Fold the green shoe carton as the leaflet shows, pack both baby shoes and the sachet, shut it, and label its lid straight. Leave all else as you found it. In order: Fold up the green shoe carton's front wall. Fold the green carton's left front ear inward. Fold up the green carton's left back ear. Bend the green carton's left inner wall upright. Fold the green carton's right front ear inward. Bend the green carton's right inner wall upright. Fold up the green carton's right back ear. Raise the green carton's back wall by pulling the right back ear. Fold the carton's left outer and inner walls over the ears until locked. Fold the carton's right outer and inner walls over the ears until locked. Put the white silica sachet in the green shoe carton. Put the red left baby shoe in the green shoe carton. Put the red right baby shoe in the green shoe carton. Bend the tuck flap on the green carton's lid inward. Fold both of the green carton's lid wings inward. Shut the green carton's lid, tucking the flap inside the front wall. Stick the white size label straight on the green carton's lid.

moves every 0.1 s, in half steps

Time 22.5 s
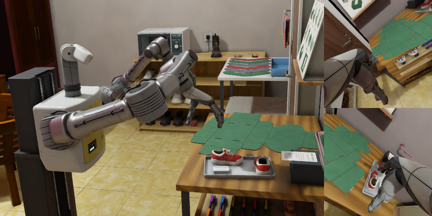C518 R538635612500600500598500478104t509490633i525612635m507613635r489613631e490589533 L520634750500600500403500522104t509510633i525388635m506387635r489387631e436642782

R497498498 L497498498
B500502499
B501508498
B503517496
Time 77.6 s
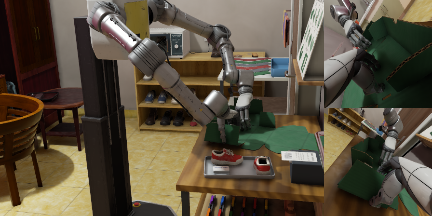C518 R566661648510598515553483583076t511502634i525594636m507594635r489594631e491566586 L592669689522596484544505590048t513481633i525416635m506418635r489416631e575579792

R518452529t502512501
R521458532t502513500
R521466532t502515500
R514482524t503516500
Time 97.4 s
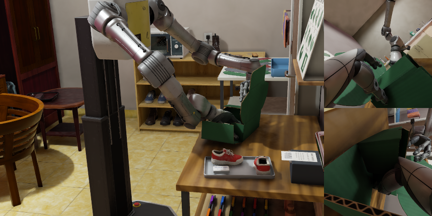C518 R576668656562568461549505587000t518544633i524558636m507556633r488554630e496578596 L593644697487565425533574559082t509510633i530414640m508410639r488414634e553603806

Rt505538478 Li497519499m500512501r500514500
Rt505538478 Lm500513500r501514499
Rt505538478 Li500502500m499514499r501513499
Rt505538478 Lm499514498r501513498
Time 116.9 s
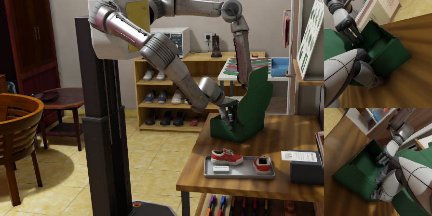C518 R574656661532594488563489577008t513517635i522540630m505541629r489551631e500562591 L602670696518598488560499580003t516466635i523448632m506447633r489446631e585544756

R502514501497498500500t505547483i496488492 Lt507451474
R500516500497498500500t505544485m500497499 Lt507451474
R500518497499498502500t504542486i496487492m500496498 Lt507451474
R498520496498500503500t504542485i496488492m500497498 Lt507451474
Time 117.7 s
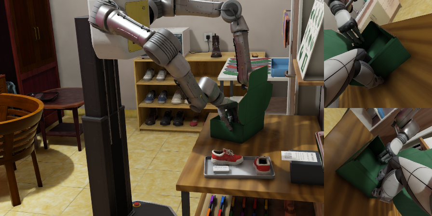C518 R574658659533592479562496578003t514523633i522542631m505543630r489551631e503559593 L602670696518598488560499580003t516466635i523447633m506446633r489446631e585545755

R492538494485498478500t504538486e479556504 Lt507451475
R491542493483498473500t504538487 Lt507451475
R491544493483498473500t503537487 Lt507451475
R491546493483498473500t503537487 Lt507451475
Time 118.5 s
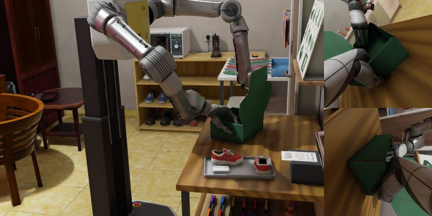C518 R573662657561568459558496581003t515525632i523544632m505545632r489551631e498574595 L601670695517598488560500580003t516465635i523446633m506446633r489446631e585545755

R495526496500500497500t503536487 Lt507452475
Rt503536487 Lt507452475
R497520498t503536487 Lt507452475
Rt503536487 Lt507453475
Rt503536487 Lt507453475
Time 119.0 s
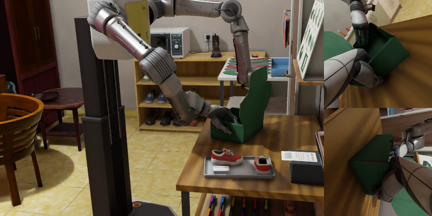C518 R573663657563566458558496581003t515525632i523544632m505545632r489551631e498575596 L601670695517598488560500580003t516465635i523446633m506445633r489446632e585545755

R502528497506494499500t503536487 Lt507453475
R506538492506490499500t503536487 Lt507453475
R512548489506486499500t503537487 Lt507453475
R517556485507486501500t503537487 Lt507453475
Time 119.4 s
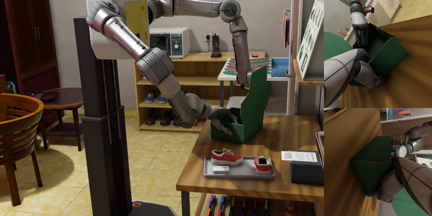C518 R573664657567565463552494585003t514524632i522543631m505544631r489551631e497576595 L601670695517598488560500580003t516465635i523445633m506445633r489446631e585545755

R515556484506490502500t504537487 Lt507453475
R510544487t504537487 Lt507453475
Rt504538487 Lt507453475
R507540491t504537487 Lt507453475
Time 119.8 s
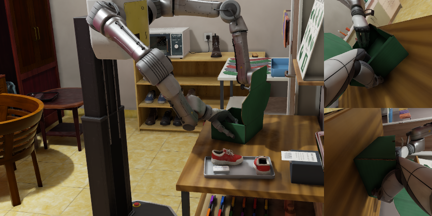C518 R574666656567565465551495586003t514524632i522543631m505544631r489551631e496577595 L601670695517598487560500580003t516464635i523445633m506445633r489446631e585545755

Rt504538487 Lt507453475
Rt502524494i497491495m500497498 Lt507453475
R506540489t500504500i500498500m500499500 Lt507453475
R507542488t500499500i500501500m500501500r500501500 Lt507453475
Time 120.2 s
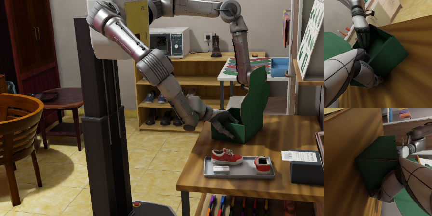C518 R574667656566567465551495586005t514522633i523543631m505544631r489551631e496577595 L601670695517598488560500580003t516464635i523445633m506445633r489446631e585545755

R506538487503500500500 Lt507453475
R504534485t500501499m500502500r500502500 Lt507453475
Ri500502501 Lt507453475
Lt507453475
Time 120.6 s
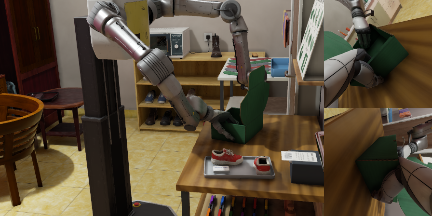C518 R574668657563571467551495586008t514521632i522544632m505546631r489553631e496577595 L601670695517598488560500580003t516464635i523445633m506445633r489446631e585545755

Rt500503500i503508503m500505502r500505500 Lt507453475
Rt501510501i502504502m501506504r500506500 Lt507453475
R504522488496500489500t501515499i501500500m501504502r500502500 L502514501t507453475
R502512497498500493500t501510502i502507503m501509503r500501500 L500508500t507453475
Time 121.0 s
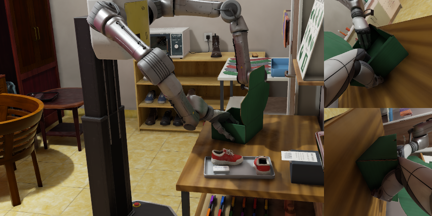C518 R574668656560572466553496585008t514525634i524547633m506552634r489558631e497576595 L601670695517598488560500580003t516464635i523445633m506445633r489446631e585545755

R505504504501494496500t503518501i502515503m500512502r500506500 L496504502500498500500t507453475e503506522
R512502502501486493500t503520500i501514501m500510501r500506500 L491502505500490500500t507453475e505512548
R509502502499486492500t504522498i500516501 L488502506500490500500t507453475e503512541
R501504506499492494500t504524496i499511500 Lt507453475e500512516
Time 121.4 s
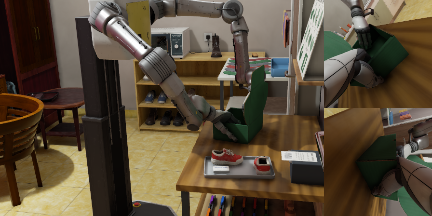C518 R575668655562572469548496588019t514527637i525562635m506563635r489563631e497574594 L600670696517598490555499583003t516465635i523445633m506446633r489447631e586545762

Rt505525495i500503501 L491502498498500499500t507453475
Rt505526494i500498500 Lt507453475
Rt505527493i500496500 Lt507453475
R499498502500500500500t505528492 L497498500500500500500t507453475
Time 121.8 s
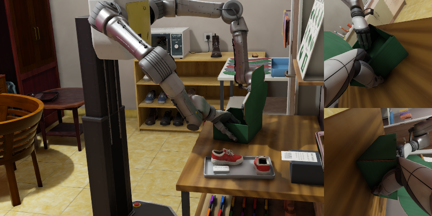C518 R575668655562572468549497587017t515530637i525564635m506563635r489563631e497574594 L600669697517598490555499584003t516465635i524445633m506446633r489447631e586546763

R499498502t506530491 Lt507453475
Rt506529490 L498500499t507453475i497519490
Lt507453475
R498500509t505527489 Lt507453475
R498500512504494495500 Lt507453475
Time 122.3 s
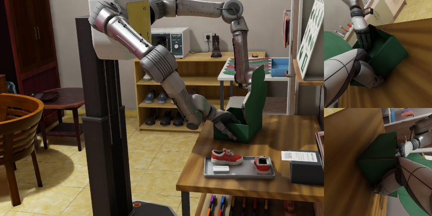C518 R575668654560573467550498586011t516535636i525563635m506563635r489563631e498573594 L600669697517598490554499584003t516464635i524445633m506446633r489447631e586545764

R499502517505488491500t505527489 L492504494497500498500t507453475
R500504523506480489500 L488504493497498498500t507453475
R505504519505474491500t506530488 L483504496497490498500t507453475
R508504512502474491500t507533487e476530498 L480502499497486500500t507452475m500507496
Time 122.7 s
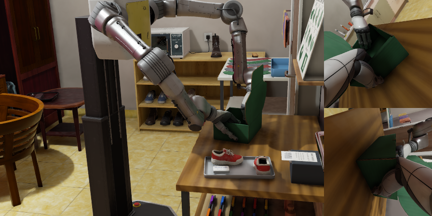C518 R576668655563572472545496589017t515530636i525563635m506563635r489563631e495575593 L599670698518598490552499585003t516465635i523446633m506446633r489447631e586547769

R508504509502482491500t507536487e483526502 L484502498497490500500t507452474r500503499
R504504511t507537486 Lt507452475
Lt507452475r500502499
L496502489t507452475r500501499
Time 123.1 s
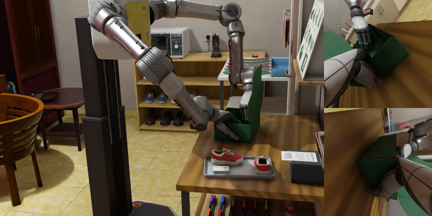C518 R577668655565572476538497593017t515530636i525563635m506563635r489563631e495575593 L598670699519598491546500589003t516465635i524446633m506446633r489447631e586550775

Rt507534487i500502500m500502500r500503500 Lt505464485i498513494m500505497
R500504510t506531487i500506500m500506500r500506500 L496502492t501489497i499504498m500501499r500501500
R498502509508500493500t506528488i500509500m500509500r500509500 L497500495t500501500i500499500m500499500r500500501
R499500507507500495500t505524489i500511500m500511500r500510500 L498500499r500499500
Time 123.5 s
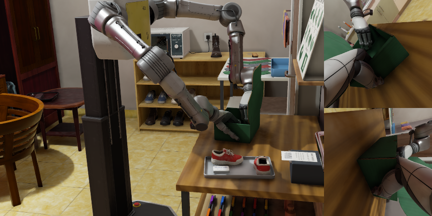C518 R577668655565572476536499593023t515530635i525569635m506569635r489569631e496573593 L597669699519598490547500589006t515468636i523446633m506446633r488447632e586550775

R498498506t504519491i500511500m500511500r500511500 L502498501i500498500m500498500r500498500
R495488506506498492500t503512494i500511500m500511500r500511500 L502490504t500499499i500498500r500498500
R491472508t501505496i500511500m500510500r500511500 L499474504t500501499i500496500m500496500r500496500
R490442510t500497499i500511500m500510500r500511500e492472481 L493444509t500503499i501489502m500491502r500491500
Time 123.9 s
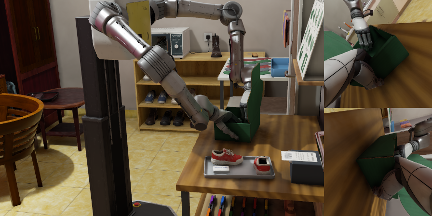C518 R577666655565573476538497593033t516534631i525583635m506583635r489583631e495572592 L598667699519598490547500588010t515470635i524443633m506444633r488444632e586548776

R488418508t498487502i500510500m500510500r500510500e500446477 L484418510501500498500t500503499i501484502m500487502r500488500
R488410506t497482503e505432478 L481404511t499504499i501485502m500486502r500486500
R484418500503502500500t497482502e501436480 L481408518497498500500t499506500i500487501m500487501r500485500
R478446483509514505500t498487501e489452478 L482434545490490500500m500490501r500488500
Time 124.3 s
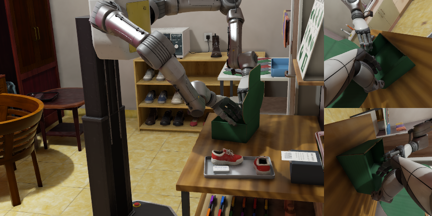C518 R574649656566572478537495593059t513517633i525593635m506592635r489593631e496558587 L595649701520597490546500589032t514475634i525425635m506427635r488428631e586534786

R471472466515526510500 L485458573481480498500i500496500
R467486461517532511500 L489466588477476497500m500498500
R467486461517532511500 L489466594475476496500
R467488458517532511500 L489468591475476496500
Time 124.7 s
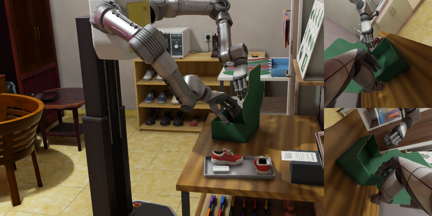C518 R568645648556579474555488582067t512510634i525593635m506593635r489593631e489553582 L593640717524595479532513594040t514478634i525421635m506422636r488421631e573546821

R466488453518534509500 L491472582478478495500
R470490448518534509500e461488479 L494484549488486496500
R474494443518532512500e464484481 L498496516
R478502434518532512500e461486482
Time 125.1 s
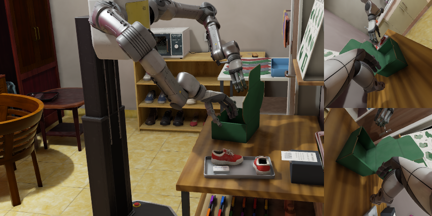C518 R561643637542587473575483565067t512510634i525593635m506593635r489593631e481551577 L592636728530592473523521595040t514478634i525421635m506422635r488421631e560552837

R482508427517532511500e458490482
R483510422517532511500e457494484
R482510419517532511500e456496485
R485510416517532511500e463494489 L495498503
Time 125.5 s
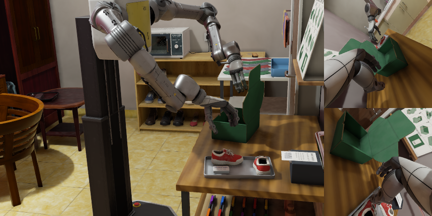C518 R558645623530592476587483546067t512510634i525593635m506593635r489593631e471549573 L592636728529592473523521595040t514478634i525421635m506422635r488421631e560552837

R486512415518532509500e465494490
R489514414518534509500
R487514413517534511500
R487512413517532511500
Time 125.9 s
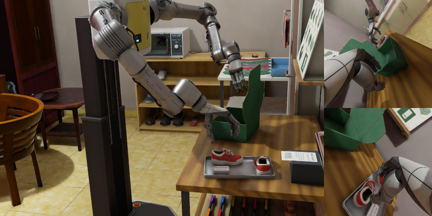C518 R555648606518597483597486521067t512510634i525593635m506593635r489593631e464547571 L592636728529592473523521595040t514478634i525421635m506422635r488421631e560552837

R486512415517532511500
R485512416517532511500
R487510423515530510500
R492506453509518505500e503492500
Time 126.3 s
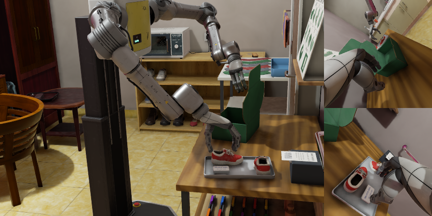C518 R552651588507600494600493497067t512510634i525593635m506593635r489593631e460546570 L592636728529592473523521595040t514478634i525421635m506422635r488421631e560552837

Re512496502
hold
hold
hold
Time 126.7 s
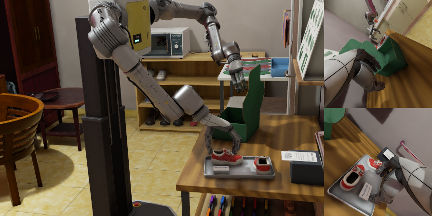C518 R552652584505600496599494492067t512510634i525593635m506593635r489593631e460545570 L592636728529592473523521595040t514478634i525421635m506422635r488421631e560552837

R497498500
R497496500 L497498500
R494496501 L496496502
hold
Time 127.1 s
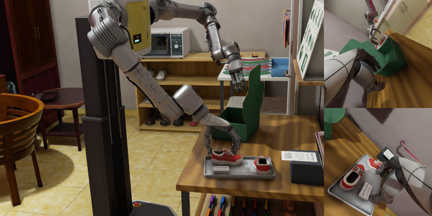C518 R551652584505600496599494492067t512510634i525593635m506593635r489593631e460545570 L592636728529592473523521595040t514478634i525421635m506422635r488421631e560552838

hold
R498498503
hold
R499506502499500502500
R496530499499500504500
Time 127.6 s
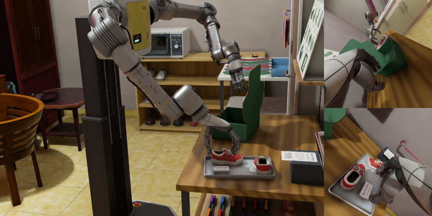C518 R551653584504600495600495492067t512510634i525593635m506593635r489593631e460545570 L592636728529592473523521595040t514478634i525421635m506422635r488421631e560552838

R496554499498500506500
R496566499
R497560500
R497542500
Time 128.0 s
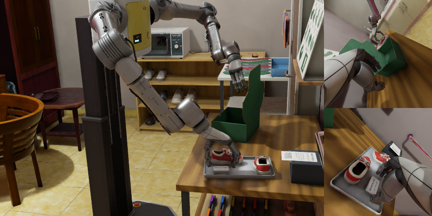C518 R551666584502600495600498492067t512510634i525593635m506593635r489593631e462555572 L592636728529592473523521595040t514478634i525421635m506422635r488421631e560552838

R497522500
R499514502
R497512500
R499506502
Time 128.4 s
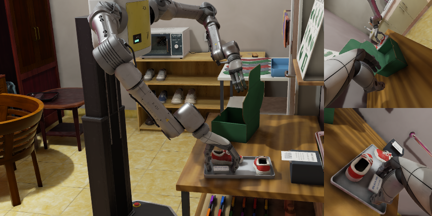C518 R550669584502600495600498492067t512510634i525593635m506593635r489593631e462559573 L592636728529592473523521595040t514478634i525421635m506422635r488421631e560552838

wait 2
Rt501504500i500497500m500498500r500498500
Rt501506500i500494500m500494500r500494500
Ri500491500m500491500r500491500
Rt501505500i500495500m500495500r500495500
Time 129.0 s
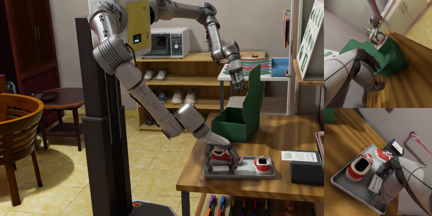C518 R550669584502600494600498492060t512512634i525588635m506589635r489589631e462559573 L592636728529592473523521595040t514478634i525421635m506422635r488421631e560552838

Rt501505500i500495500m500495500r500495500
Ri500496500m500496500r500496500
Rt501505500
Rt501505500
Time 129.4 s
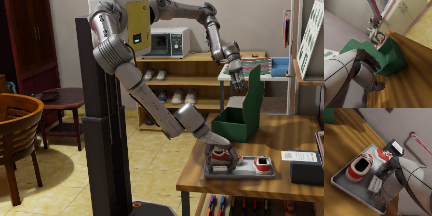C518 R550669584502600494600498492050t513515634i525582635m506582635r489582631e462559573 L592636728529592473523521595040t514478634i525421635m506422635r488421631e560552838

hold
Rt501505500
Rt500504500i500498500m500498500r500497500
Rt500504500r500494500
R498496499t500504500i500497500
R498484499t500505500
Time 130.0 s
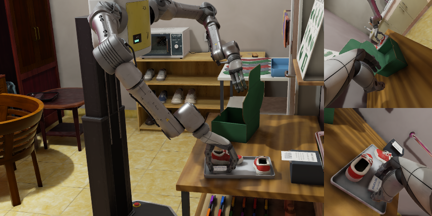C518 R550669584502600495600498492048t513516634i525581635m506581636r489577631e462559573 L592636728529592473523521595040t514478634i525421635m506422635r488421631e560552838

R499462502m500498500r500498500
R499426504t500504500i500497500
R500404513500504500500m500497500r500498500
R502408542500508500500r500498500e522414495
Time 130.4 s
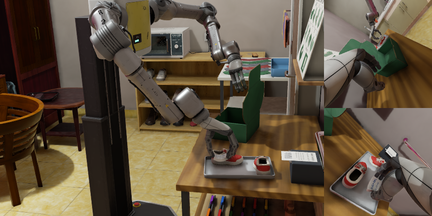C518 R551653586503600494599497490043t513519634i525578636m506579636r489574631e462547571 L592636728529592473523521595040t514478634i525421635m506422635r488421631e560552838

R501432575500510500500t500503500i500498500r500498500e536440503
R504458598500514500500m500498500r500498500e547470509
R505478609500516500500
R504488613500516503500i500498500m500498500r500498500
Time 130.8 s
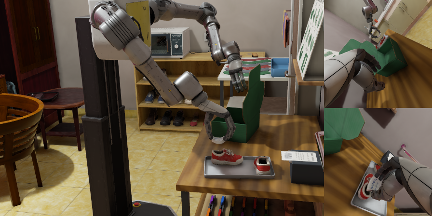C518 R552646606502600494598496480041t514520634i525577636m506577636r489572631e469540572 L592636728529592473523521595040t514478634i525421635m506422635r488421631e560552838

R506486615500516503500e571514523
R504486613500516500500t500502500m500498500e580518531
R507486613498516499500i500498499m500498499r500499500
R517490611500514500500t500503499m500498499
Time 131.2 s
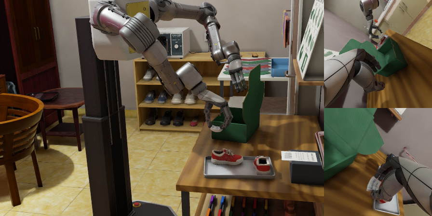C518 R554643630501600494595497468039t514521634i525575635m506576636r489570631e484544578 L592636728529592473523521595040t514478634i525421635m506422635r488421631e560552838

R526494608500512500500i500498500r500499500e592534555
R536500606499510502500e597528564
R546500603500508500500t500502500e592530571
R550502601500506500500m500499500e585530576
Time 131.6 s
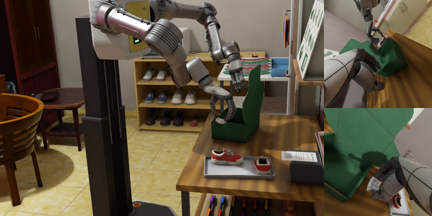C518 R562643652500600494592497461037t514522634i525575636m507575635r489569631e503551591 L592636728529592473523521595040t514478634i525421635m506422635r488421631e560552838

R550502598500506500500e579530581
R550502598500508500500e574526584
R551502597500508500500e567528589
R551500597500506497500m500499500r500499500e562524593
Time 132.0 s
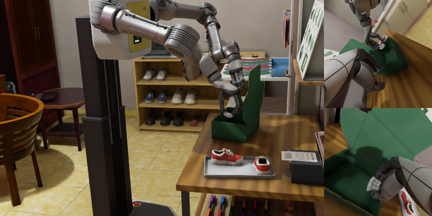C518 R573644673499600494590498456037t514522634i525575636m507575635r489569631e519557609 L592636728529592473523521595040t514478634i525421635m506422635r488421631e560552838

R544500586500504497500e549520583
R524500550e527512550
R506498515501502498500
Rt500502500
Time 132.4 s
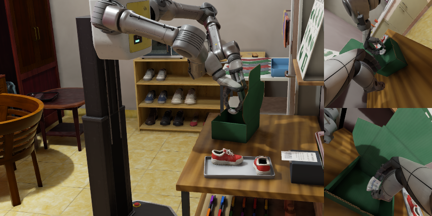C518 R578644682500600494589497454037t514522634i525575636m507575636r489569631e526559620 L592636728529592473523521595040t514478634i525421635m506422635r488421631e560552838

hold
Rm500498500
Ri500499500
Rt500502500
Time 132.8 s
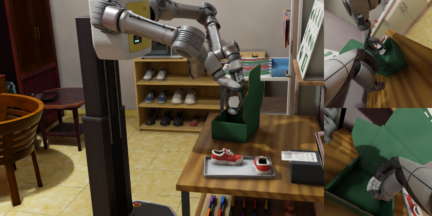C518 R578644682500600494589497454036t514522634i525575636m507574636r489569631e525559620 L592636728529592473523521595040t514478634i525421635m506422635r488421631e560552838

R497498498i500498500r500499500
hold
Rt500503500m500498500
hold
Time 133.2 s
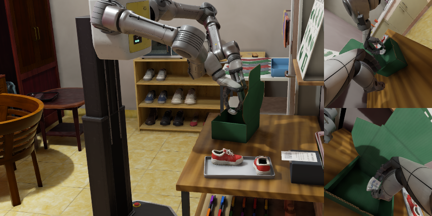C518 R578644682500600494589497455035t514523634i525574636m507574636r489568631e525559620 L592636728529592473523521595040t514478634i525421635m506422635r488421631e560552838

R498500499i500498500r500499500
R498530499t500503499m500498499
R497570498500498500500i500498499r500498500e493546515
R497596498i500498499m500498499e491560524
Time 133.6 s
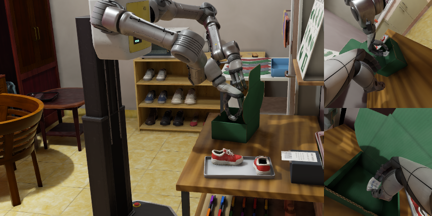C518 R578654681500600494589497455031t514524634i525572635m507572635r489566631e525564621 L592636728529592473523521595040t514478634i525421635m506422635r488421631e560552838

R500600497e489564527
R500580497t500502500e488554524
R498550499t500499500i500505500m500505500r500507500e492536517
R498522499t499495500i500509500m500509500r500514500
